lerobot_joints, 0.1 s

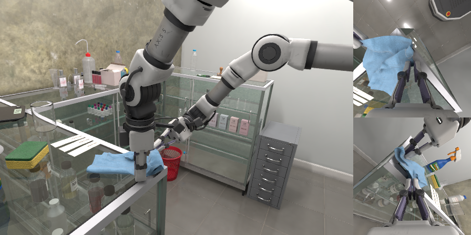R joints 97 -7 61 91 -73 -21, 665 34 1021, 5 97 -24, 54 17 82, 2. L joints 123 -13 87 16 -33 53, 615 144 1016, 5 -3 -100, -82 57 -6, 9. Torso joints 789. Camera 275 469 1346, 55 -75 -36, -79 -61 5
{"right_j1.pos": 96.5, "right_j2.pos": -7.4, "right_j3.pos": 60.8, "right_j4.pos": 90.7, "right_j5.pos": -73.3, "right_j6.pos": -21.3, "right_grip.pos": 2, "left_j1.pos": 122.8, "left_j2.pos": -13.1, "left_j3.pos": 87.1, "left_j4.pos": 15.7, "left_j5.pos": -32.7, "left_j6.pos": 53.2, "left_grip.pos": 10, "t1.pos": 788.8}

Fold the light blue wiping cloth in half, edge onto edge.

{"right_j1.pos": 96.6, "right_j2.pos": -7.4, "right_j3.pos": 60.7, "right_j4.pos": 90.7, "right_j5.pos": -73.2, "right_j6.pos": -21.3, "right_grip.pos": 0, "left_j1.pos": 121.8, "left_j2.pos": -13.4, "left_j3.pos": 85.5, "left_j4.pos": 14.5, "left_j5.pos": -33.6, "left_j6.pos": 54.6, "left_grip.pos": 0, "t1.pos": 788.4}
